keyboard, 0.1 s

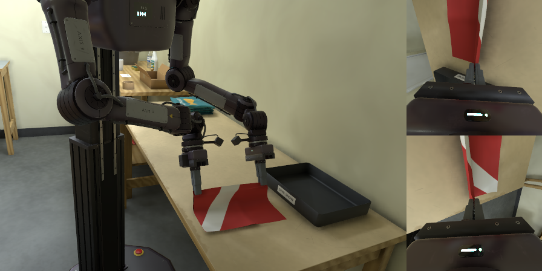R 24 482 789, 18 88 -44, 33 -48 -81, 2. L 242 483 878, 18 88 -44, -33 48 81, 2. Base. Camera 1346, 3 36 93, 100 -9 0

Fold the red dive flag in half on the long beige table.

R> a2 f6 w6 x1 L> a2 f5 w6 x1
